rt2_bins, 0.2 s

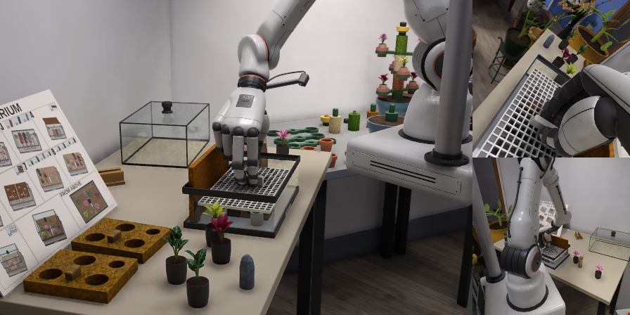R 269 410 80, -1 2 -100, -52 85 2, 6, tips 21 53 177, 33 80 178, 8 80 178, -14 61 79, -31 59 72. Base. Camera -673 1294 526, 71 -64 -30, -67 -75 0

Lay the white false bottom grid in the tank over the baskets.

0 128 129 124 128 128 128 255 128 128 128 128 128 128 128 128 128 128 128 128 128 128 128 128 128 128
